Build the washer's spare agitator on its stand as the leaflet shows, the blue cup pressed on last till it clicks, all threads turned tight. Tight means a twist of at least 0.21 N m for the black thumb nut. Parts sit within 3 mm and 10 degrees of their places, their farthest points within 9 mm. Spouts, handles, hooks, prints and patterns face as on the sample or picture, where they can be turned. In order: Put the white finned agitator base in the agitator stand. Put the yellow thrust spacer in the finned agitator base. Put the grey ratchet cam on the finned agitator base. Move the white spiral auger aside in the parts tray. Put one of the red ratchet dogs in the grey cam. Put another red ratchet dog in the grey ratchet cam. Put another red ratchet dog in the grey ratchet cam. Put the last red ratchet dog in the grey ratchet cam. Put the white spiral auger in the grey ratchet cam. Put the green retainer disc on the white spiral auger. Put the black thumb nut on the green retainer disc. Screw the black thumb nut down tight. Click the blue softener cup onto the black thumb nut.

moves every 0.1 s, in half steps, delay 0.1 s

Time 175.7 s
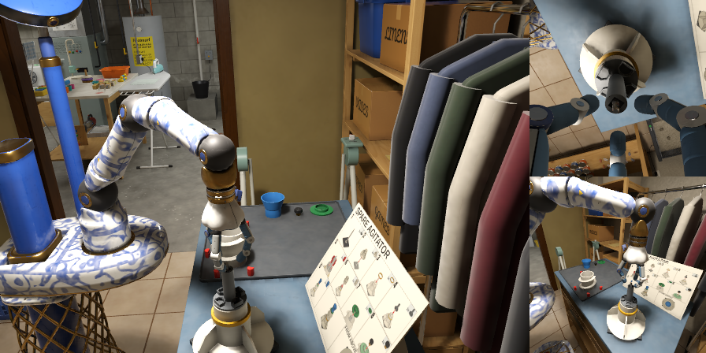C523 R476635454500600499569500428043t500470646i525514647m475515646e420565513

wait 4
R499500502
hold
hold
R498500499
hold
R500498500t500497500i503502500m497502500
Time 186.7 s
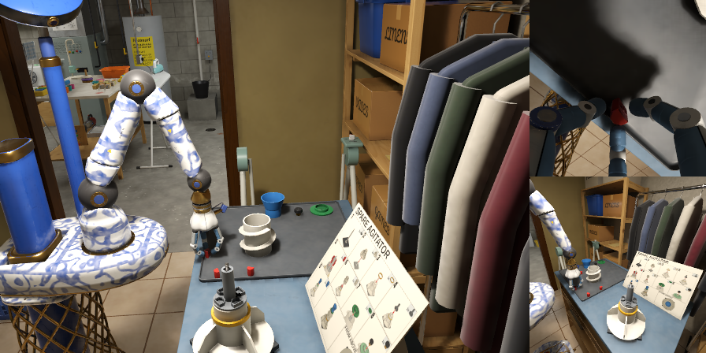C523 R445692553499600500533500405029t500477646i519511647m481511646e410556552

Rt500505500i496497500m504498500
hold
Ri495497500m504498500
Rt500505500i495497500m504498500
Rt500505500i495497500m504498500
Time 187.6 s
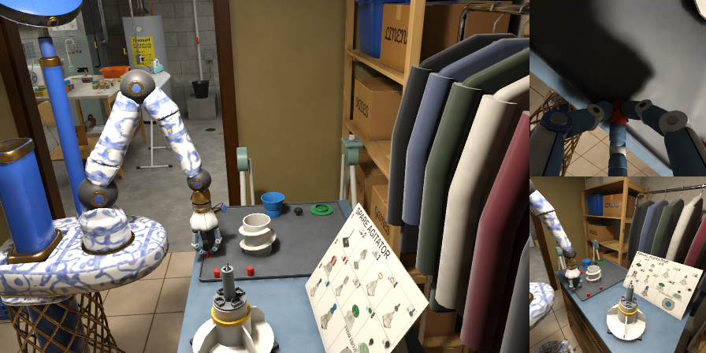C523 R445692553499600500533500405013t500486647i512507648m487507647e410556552

Rt500512493i483491489m516491490
Ri484491489m516492490
hold
hold
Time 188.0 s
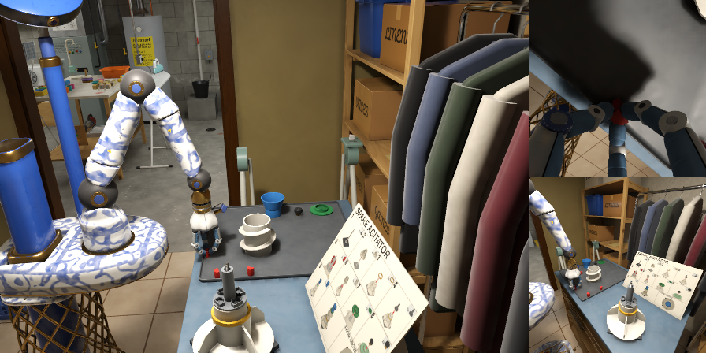C523 R445692553499600500533500405011t500487646i511506647m488506646e410556552

R500484497m515493491
R501464493
R510442469500504497500
R521428443498510499500
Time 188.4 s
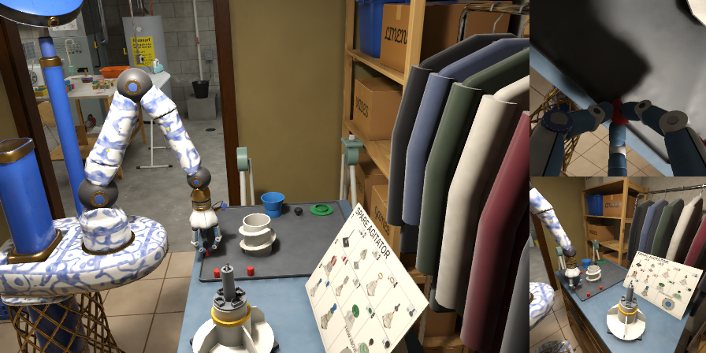C523 R445689552500600500533500405010t500487646i511506646m488506646e407554551

R531422419500514500500
R534424406500516500500
R540430398500516500500
R546436398497518500500
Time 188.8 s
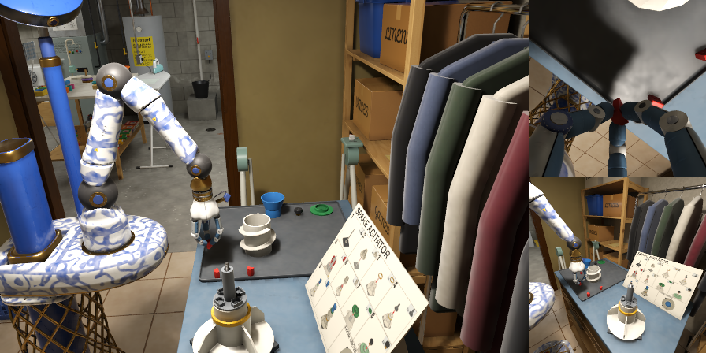C523 R450674537501600501524501403010t500487646i511506646m488506646e396549543

R553440398497518500500
R556444398497518500500
R557446396498518499500
R560450396498518499500
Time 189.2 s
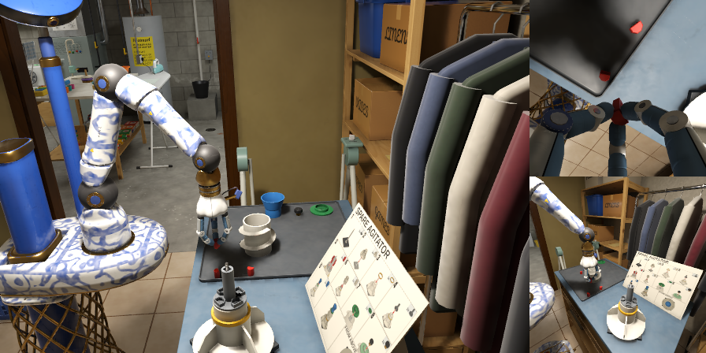C523 R460661516501600500512500401010t500487646i511506646m488506646e398550539

R560450396498518499500
R558450398498518499500
R554448397498518499500
R547444396498518499500e558534470
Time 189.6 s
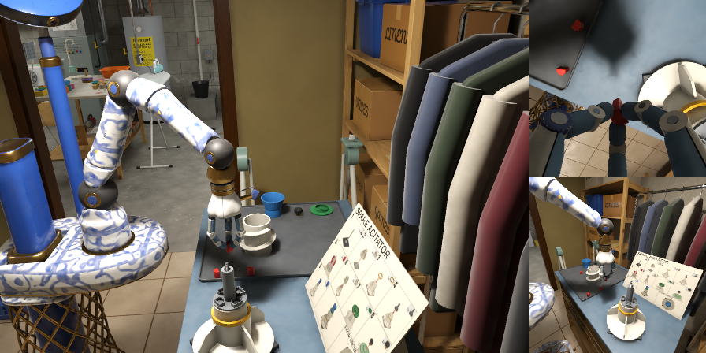C523 R473650494501600500498500400010t500487646i511506646m488506646e409554534

R538440394498518499500
R530438395498518499500
R518434393498518499500
R508440393500518497500
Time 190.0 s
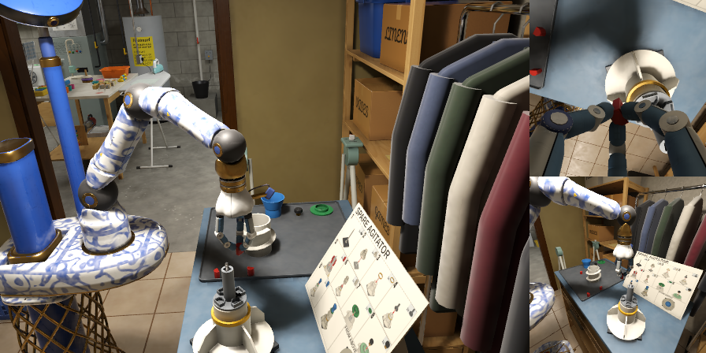C523 R481638472501600500485500401010t500487646i511506646m488506646e420562526

R501480398500520497500
R498528405498520499500t500512494i485490490m515494492
R499574435498516499500
R500594469498510499500
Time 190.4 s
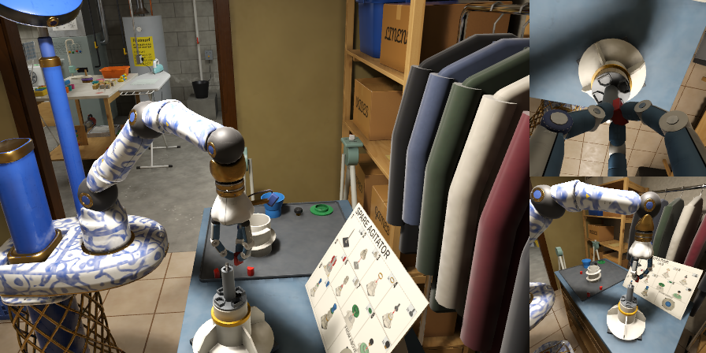C523 R482633450502600500472500404010t500487646i511506646m488506646e426571512

R499580492498506499500
R501554498498504499500
R500526500
hold
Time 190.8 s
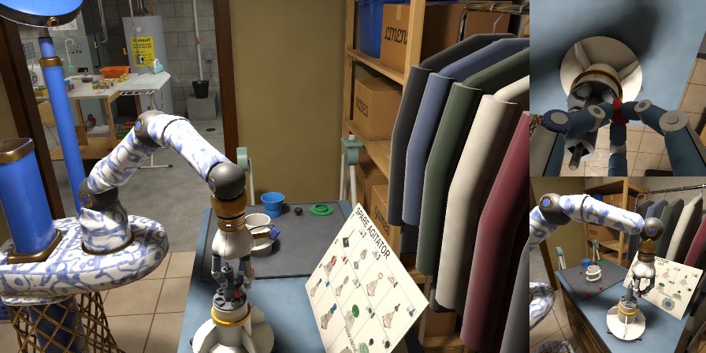C523 R481649446502600499466500406010t500487646i511506646m489507646e429575510

hold
hold
R495504506501502498500
R490510512503506500500
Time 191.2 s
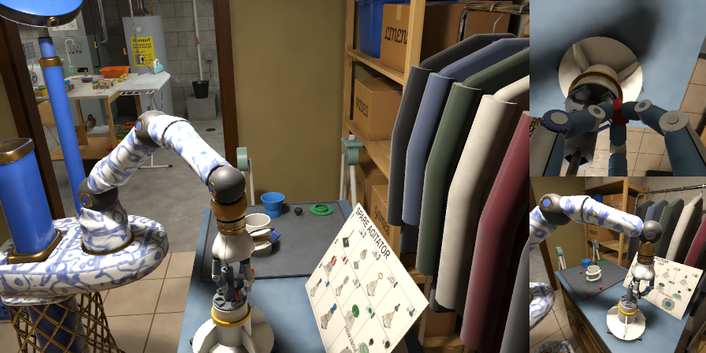C523 R481650446503600499466500406010t500487646i511506646m489507646e429575510

R489514514503508500500
R490516512501506498500
R494518508501504498500
R497518503
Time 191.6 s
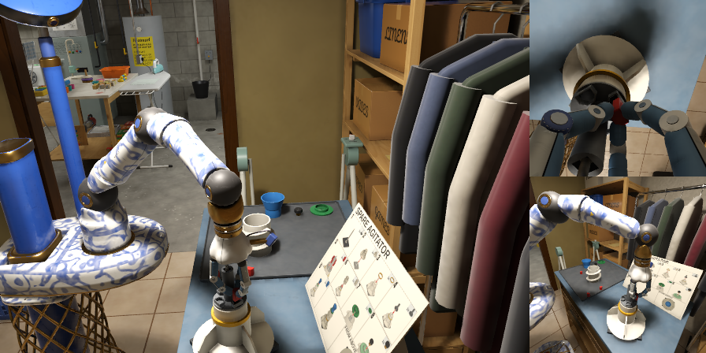C523 R479653449503600500462501407010t500487646i511506646m489507646e428573512

R500516500
R500514500
R500508500
R500504500
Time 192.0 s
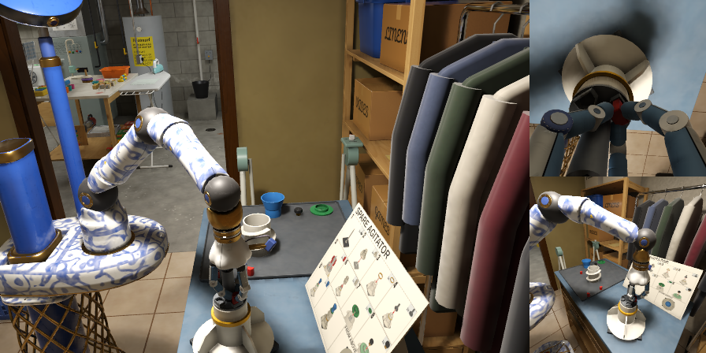C523 R479657449504600501461502408010t500487646i511506646m489507646e429573512

hold
hold
Rt500506497i492495495m507496496
Rt500499500i499500500m500499500
R500500497i501500500m499500500
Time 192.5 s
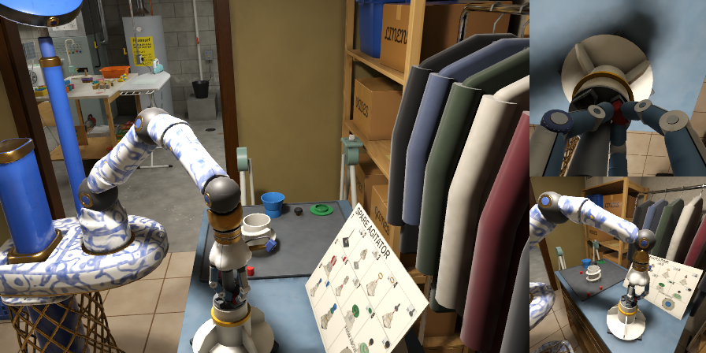C523 R479657449504600501461502408011t500487646i512506646m489507646e429573512

Rt500498500i501501500m499501500
R500490497t500498500i502501500m498501500
R500478497t500498500m498502500
R500466500t500493500i507504500m493504500
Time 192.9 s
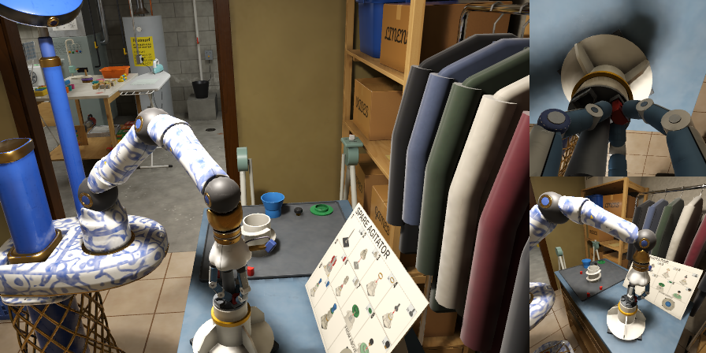C523 R479656449503600501461502408015t500484646i514507647m487508646e429573511

R500464500i506504500
R500476500i505504500
Rt500498500
hold
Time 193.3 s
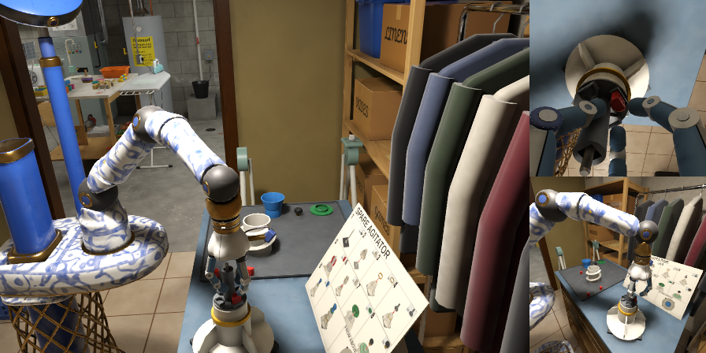C523 R479650449504600501461502408029t500478646i519511647m481511646e427572512

hold
R499484502t500497501i503502500m497501501
R499464504499498502500t500492501i506504500m494504501
R497434516499496502500t500493500
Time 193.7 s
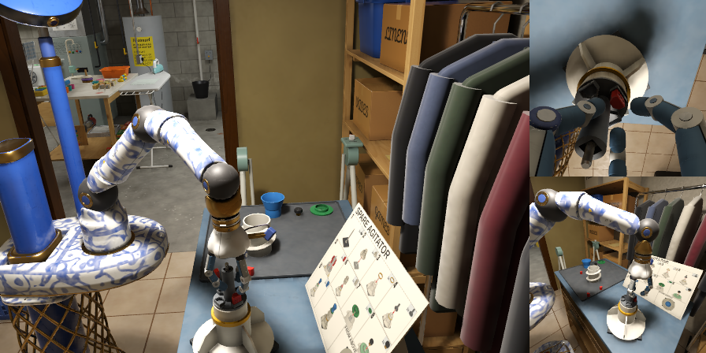C523 R479648449504600500461502408033t500476647i521512647m479512646e427572512

R493414533500492503500
R485424568500490503500i502501500
R480452600501488506500
R479484620499486507500
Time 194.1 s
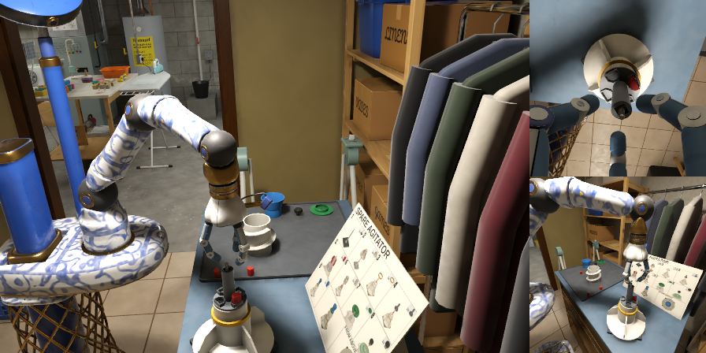C523 R477633459502600500467501406045t500470646i526515647m474515647e422565517

R479508623499486507500
R480528616501486506500
R480536603502488504500
R486534574502492504500
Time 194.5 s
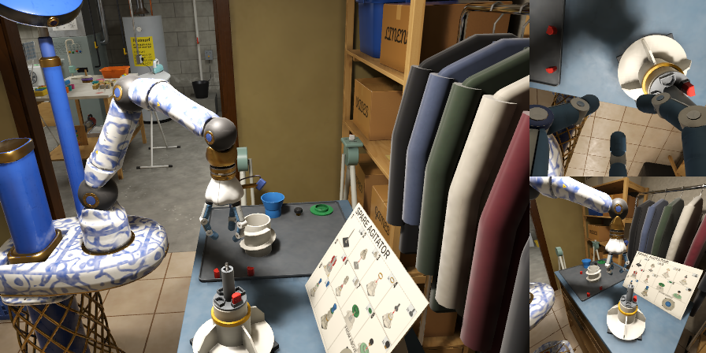C523 R473635483498600499477499403045t500470646i526515647m474516647e412556531

R493524546500494503500
R498514522
hold
hold
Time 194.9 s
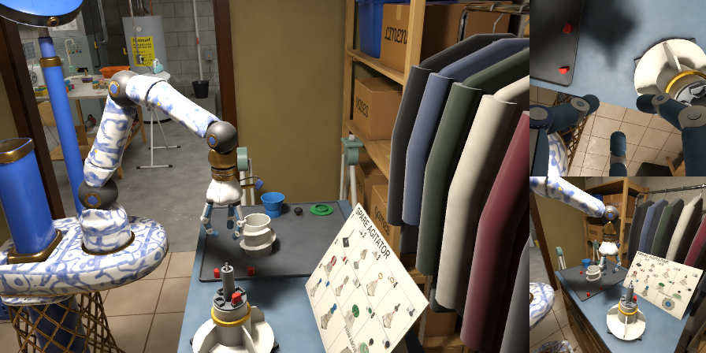C523 R472640492497600499480498402045t500470646i526515647m474516647e408554535

hold
hold
B501501500
B506507500
B515519500
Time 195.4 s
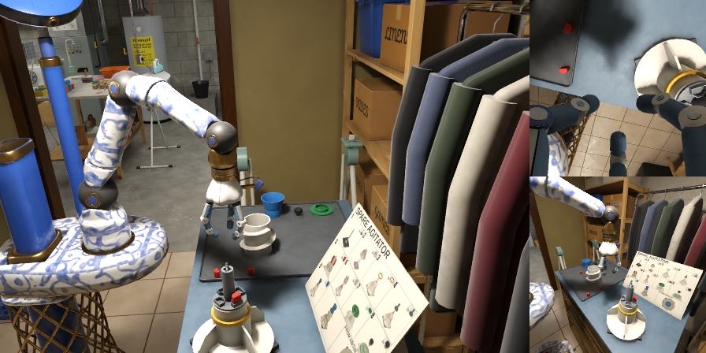C523 R472640492497600499480499402045t500470646i526515647m474516647e408554535

B524531500
B531540501
B533542501
B531538500
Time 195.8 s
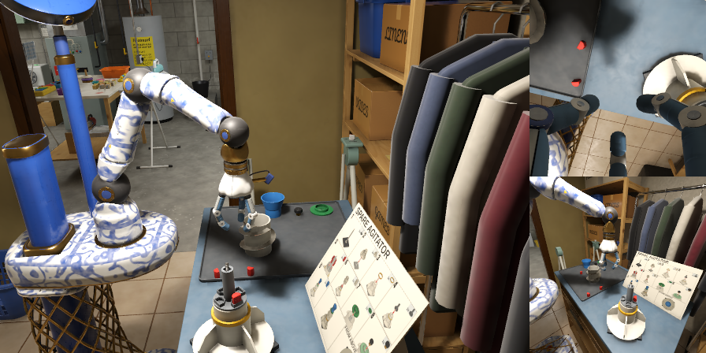C523 R480640504497600499480499402045t500470646i526515647m474516647e416554547

B524529500
B514517500
hold
hold
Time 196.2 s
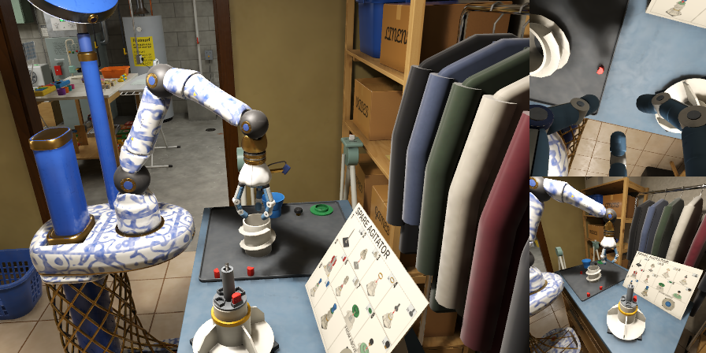C523 R490640517497600499480498402045t500470646i526515647m474516647e426554560

hold
hold
hold
hold
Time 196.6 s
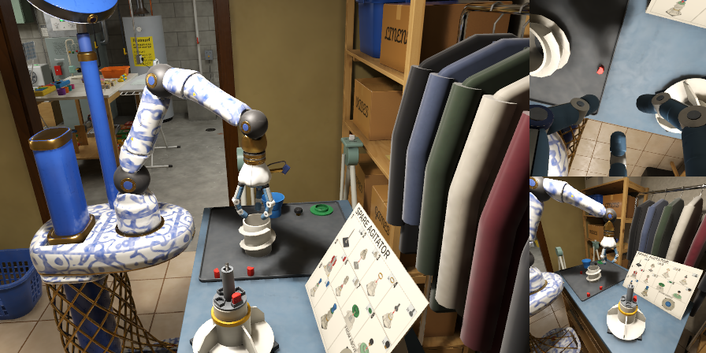C523 R490640517497600499480498402045t500470646i526515647m474516647e426554560

R496504515500498500500
R495512535499496502500
R489522566500492503500
R485532591502490504500
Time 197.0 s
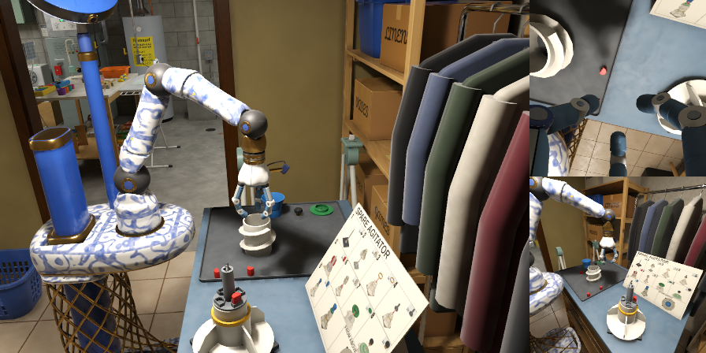C523 R489641520497600499482498402045t500470646i526515647m474516647e425553561

R479536610501486506500
R479538617501486506500
R479540620501486506500
R479540620501486506500
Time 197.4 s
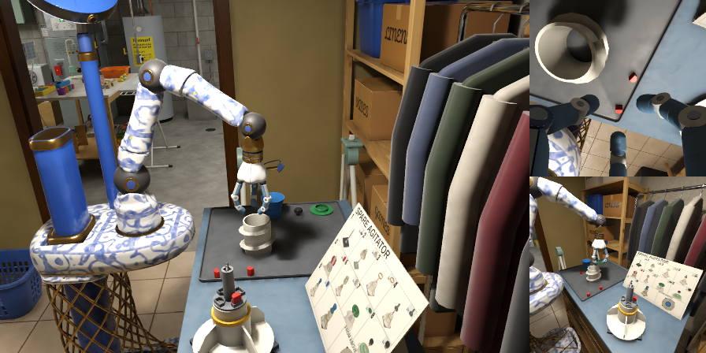C523 R485648541493600498491498400045t500470646i526515647m474516647e419551566

R479540620502486504500
R479540620502486504500
R477544619503486505500
R479548617503484505500
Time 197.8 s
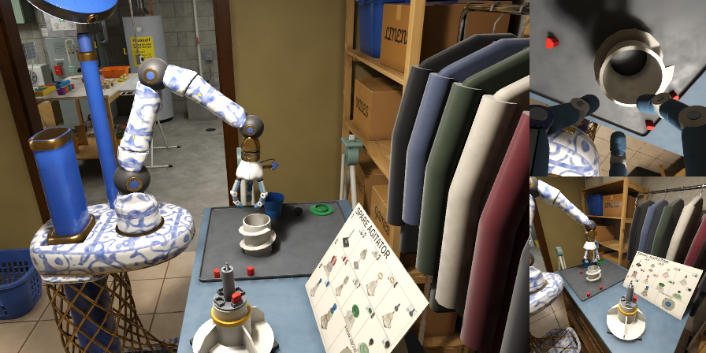C523 R481657566490599497501497400045t500470646i526515647m474516647e418551572

R481558611503486505500
R483568603503486505500
R487582582502488504500
R490588559503490503500
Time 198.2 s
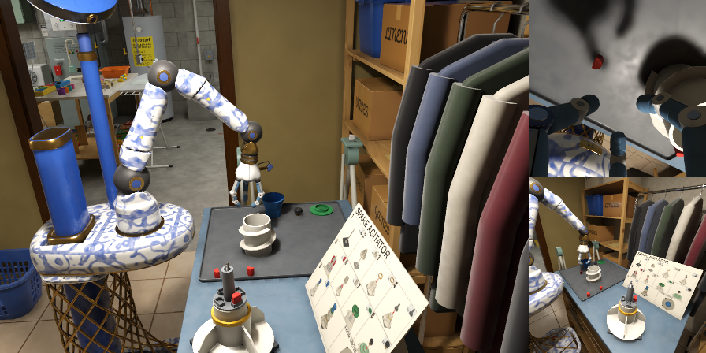C523 R477669590486599497512499401045t500470646i526515647m474516647e423554581

R495574532503494503500
R500548510
R500522500
R501508498
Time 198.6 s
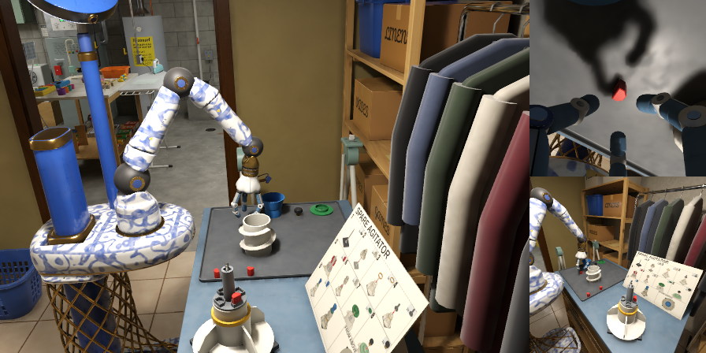C523 R475684598484599497517500401045t500470646i526515647m474516647e432561588

hold
hold
R500508500t500502500i497498500m503498499
R500518500t500505500i495497500m505496499
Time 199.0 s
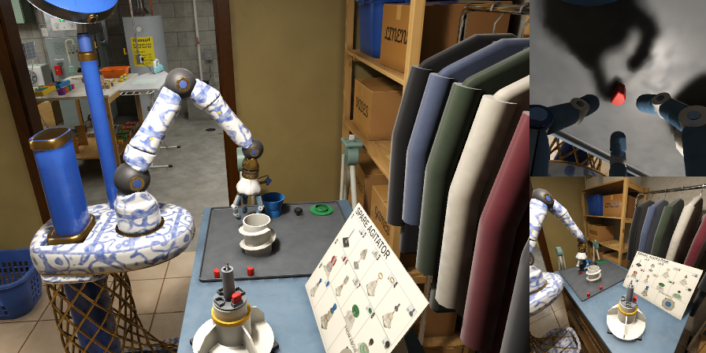C523 R475685598484599497516500401045t500470646i526515647m474516647e433561588

R500528500
R501534498t500505500i495497500m504497500
R500530500t500505500i495497500m504498500
R500522500t500505500i495497500m504498500
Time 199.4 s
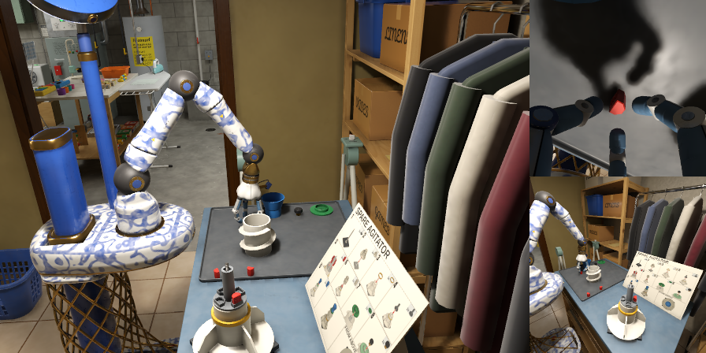C523 R475690598484599497516500401034t500475646i521513647m479512646e436564589

R500510500t500505500i495497500m504498500
Rt500505500i495497500m504498500
Rt500505500i495497499m504498500
Rt500505500i495497499m504498500
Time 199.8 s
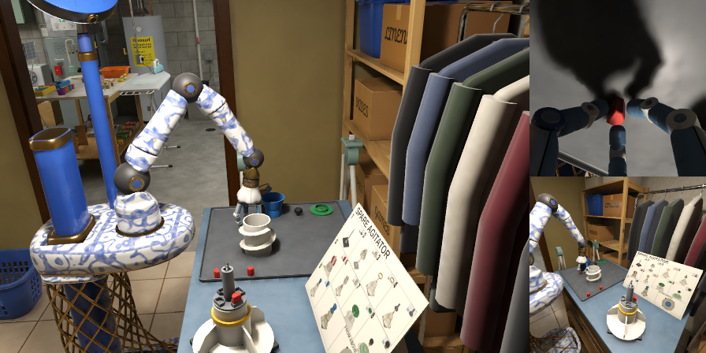C523 R475693598484599497516500401023t500481646i516509647m483510646e437565590

Rt500505500i495497500m504498500
Rt500505500m504498500
Rt500499500i501500500m502499500
Rt500504497i494496496m506496496
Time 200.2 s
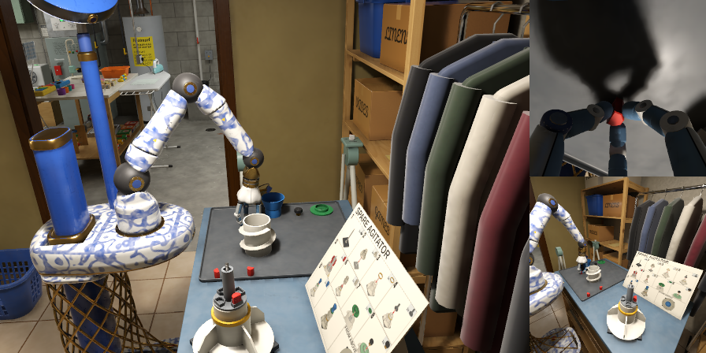C523 R475693598484599498516500401014t500486647i512507647m486508647e437565590

Rt500509495i488493492m512493493
Rt500514493i483491489m516491490
R500496500t500509496i489494494m509494495
R501482498
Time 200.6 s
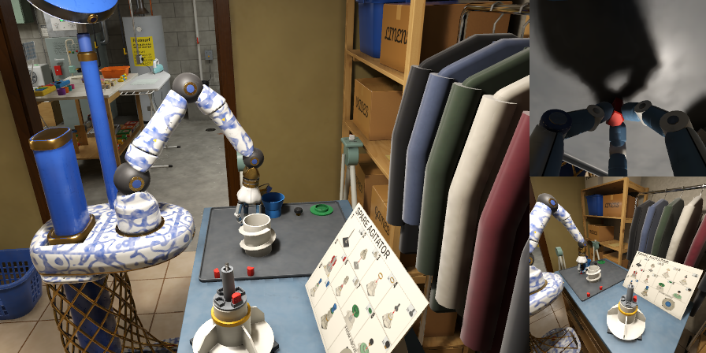C523 R475693598484599498516500401011t500487646i510506646m488507646e437565590

R499462494m509494495
R498434475501492498500i490493494
R497410451501482498500
R496398429503474497500t500509496i490492494m510494495
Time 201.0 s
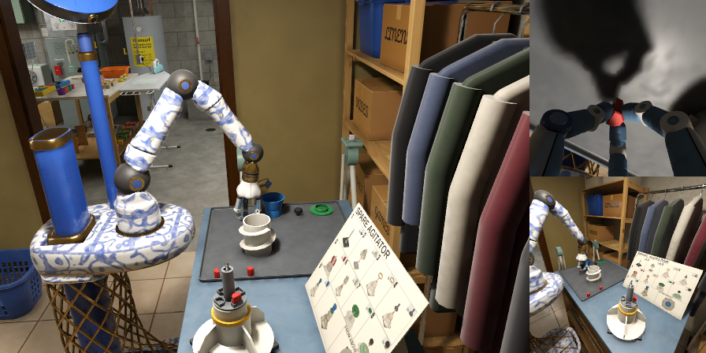C523 R476685596485599498518500402011t500487646i510507646m488507646e433561587

R495396421503470497500t500510495i488491492m512493493
R493396417501470498500t500512494i486491491m513492492
R493396414500468500500i486490491m514491492
R490400409500466500500
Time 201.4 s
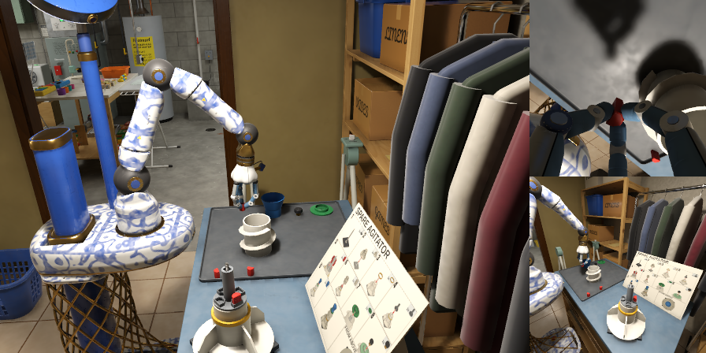C523 R475664581488599497538502407011t500487646i510506646m488507646e418551574

R485406405501464498500
R476416397501462498500
R470426392501460498500
R461438387500458500500
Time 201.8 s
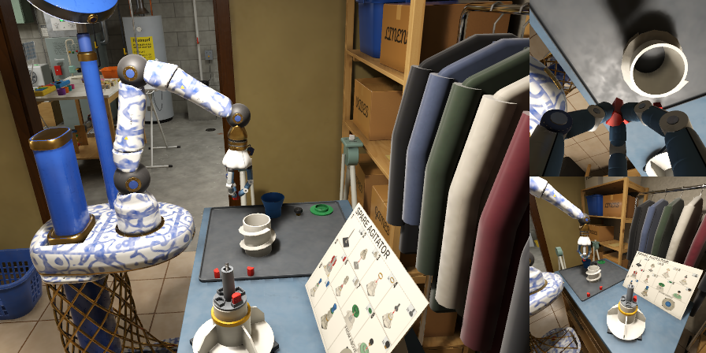C523 R471644561491600497560503420010t500487646i510506646m488507646e403547564

R453452384498456499500
R451464380498454499500
R451472377498452499500
R461476374498452499500
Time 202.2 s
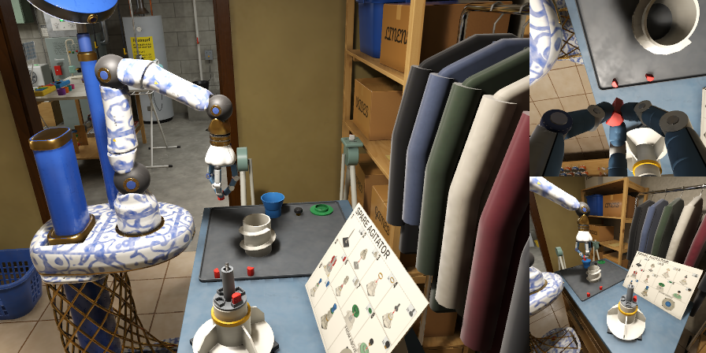C523 R462634537495600496582502442010t500487646i510506646m488507646e390546559

R472478371498452499500
R487478368497452500500
R501480366496452499500
R514480367496452499500
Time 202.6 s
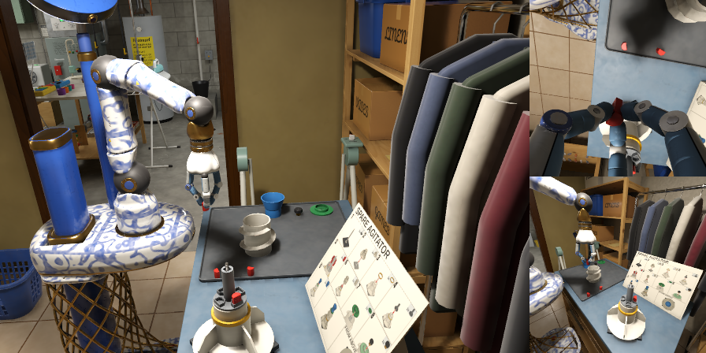C523 R456629511498600495596500473010t500487646i510506646m488507646e391546557

R521482367496452499500
R528482368494452498500
R531484368494452498500
R531492368494452498500
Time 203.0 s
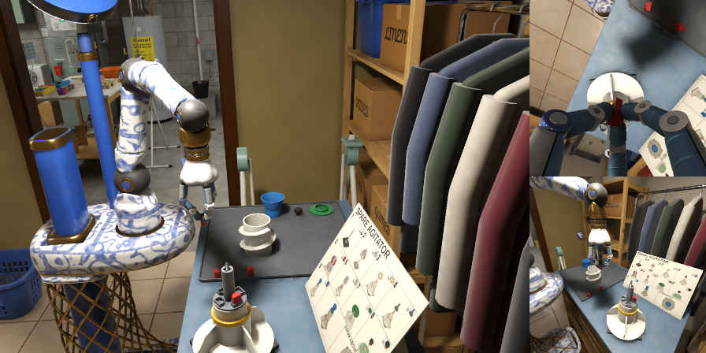C523 R460625484502600494600499507010t500487646i510506646m488507646e412549554

R532508371494452498500
R529540384493452496500
R523574403491454498500
R516600433494464498500e535544448
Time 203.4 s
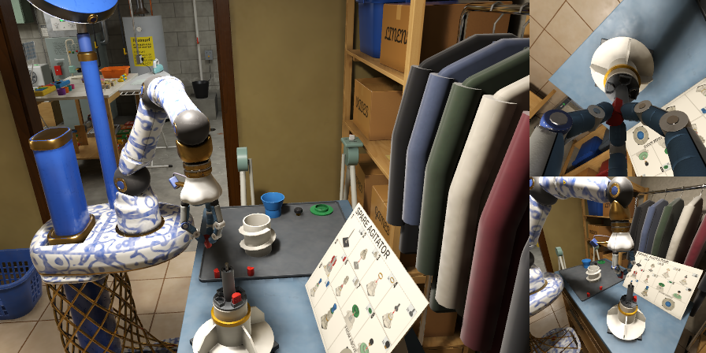C523 R465627458505600492592498540010t500487646i510506646m488507646e428559537

R511610462494474498500t500513493m512491492
R506590484496484499500
R504560495496490499500
R503530500
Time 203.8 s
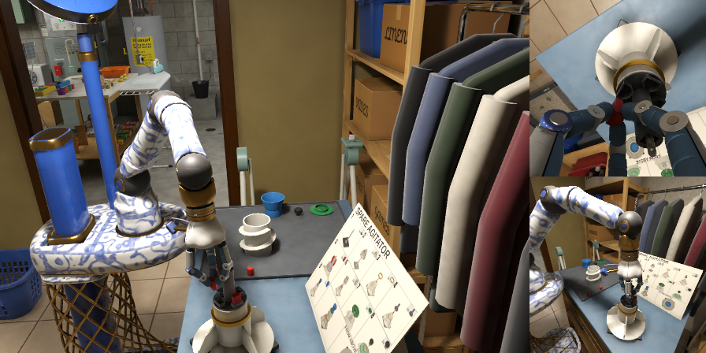C523 R467647448508599491582499557010t500487646i510506646m488507646e434567529

hold
R500500500500500500500
hold
hold
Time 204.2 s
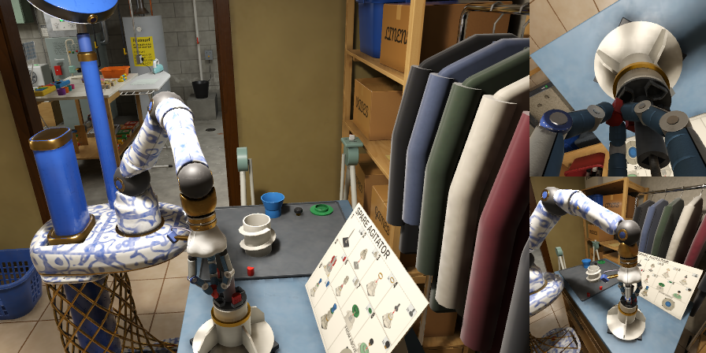C523 R468650448508599490581499559010t500487646i510506646m488507646e434567528

R505506504500498503500
R511512509
R515518510501498506500
R512518507
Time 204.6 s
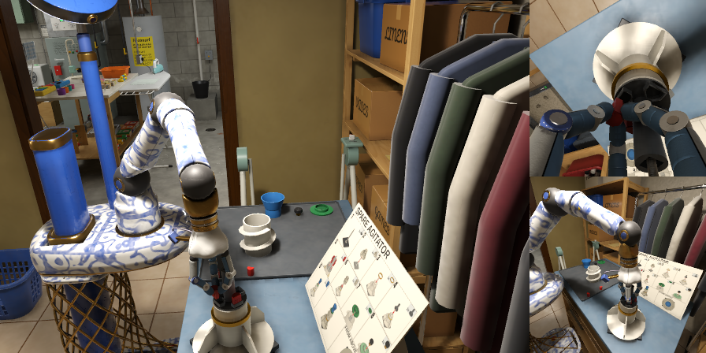C523 R469652449507599490580500560010t500487646i510506646m488507646e435568528

R507518504i487489491
R502518501
R500518500
R500516500
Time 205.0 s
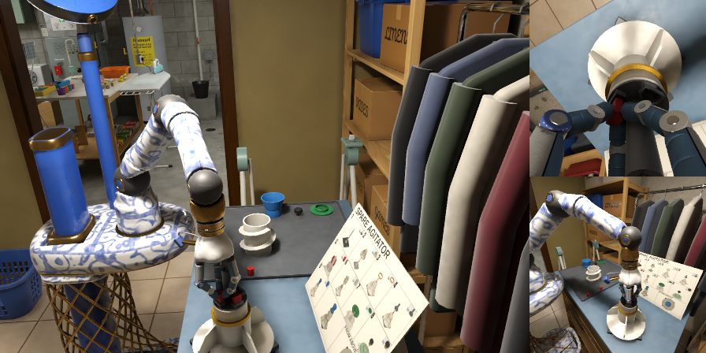C523 R470656450505599491580502560010t500487646i510506646m488507646e437569528

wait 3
Rt500510495i490492494m509493495
R500502500t500503498i496497498m503498498
R500502500502500501500t500499500i501500500m499500500
R498500499t500499500i501501500m499501500
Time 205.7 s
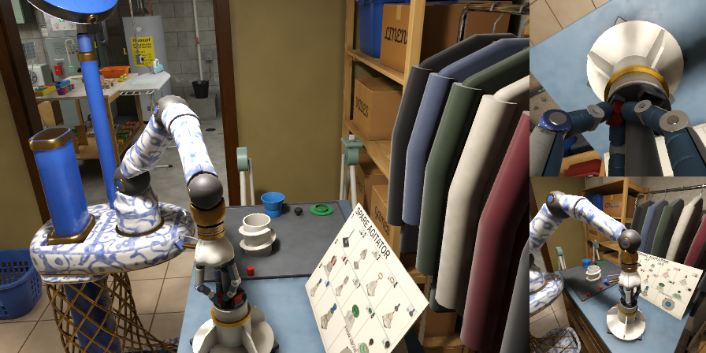C523 R470657450505599491580502560012t500486646i511506646m488507646e437570528

R498490499t500498500i502501500m499501500
R497478500t500498500i502501500m498501500
R499468502t500498500i502501500
R500466500i502501500
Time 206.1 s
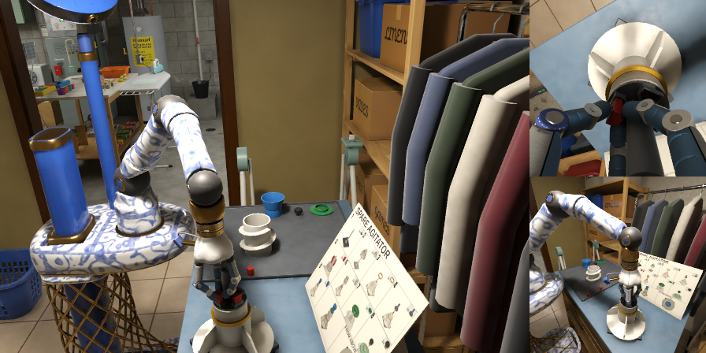C523 R470655450505599491580502560016t500483646i513507646m486508646e437569528

R500476500t500499500i503502500
Rt500499500m499501500
R500498500t500499500
Ri501501501m498501501
